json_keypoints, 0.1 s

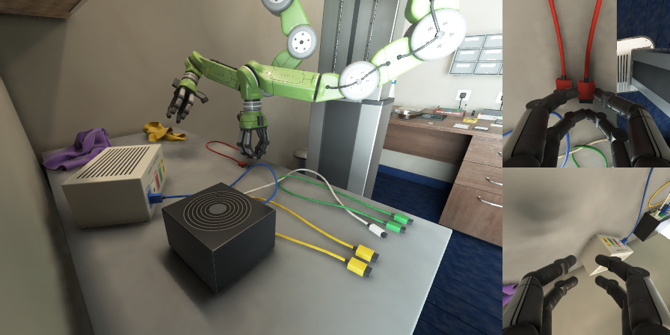R 413 -387 161, 65 38 -66, -4 88 47, 27, tips 18 -22 147, 18 21 146, -18 21 147, -18 -21 146. L 270 -131 38, 5 10 -99, -98 17 -3, 18, tips 18 17 145, 18 -17 146, -18 -5 145, -18 4 145. Base. Camera 786 400 325, -62 -67 -41, -72 69 -2
{"right": {"points": [335.0, -432.2, 239.9, 413.6, -407.7, 149.5, 411.8, -366.1, 171.5], "thumb": [18.4, -21.6, 146.9], "index": [18.4, 21.5, 146.5], "middle": [-18.4, 21.4, 146.5], "ring": [-18.4, -21.4, 146.3]}, "left": {"points": [264.4, -143.2, 157.3, 251.6, -127.8, 37.5, 289.0, -134.3, 38.6], "thumb": [18.2, 16.5, 145.4], "index": [18.4, -17.4, 145.6], "middle": [-18.4, -5.2, 145.1], "ring": [-18.4, 3.8, 145.1]}, "base": [0.0, 0.0, 0.000]}

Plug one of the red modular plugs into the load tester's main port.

{"right": {"points": [356.1, -405.1, 253.9, 428.9, -367.5, 163.1, 423.9, -327.4, 188.1], "thumb": [18.4, -21.8, 146.9], "index": [18.4, 21.8, 146.5], "middle": [-18.4, 21.7, 146.6], "ring": [-18.4, -21.7, 146.3]}, "left": {"points": [294.5, -125.7, 173.5, 297.0, -120.8, 53.1, 318.9, -127.3, 55.5], "thumb": [18.3, -15.7, 126.6], "index": [18.4, 27.6, 116.6], "middle": [-18.4, 34.9, 112.1], "ring": [-18.4, -36.9, 111.5]}, "base": [-0.1, 0.0, 0.000]}
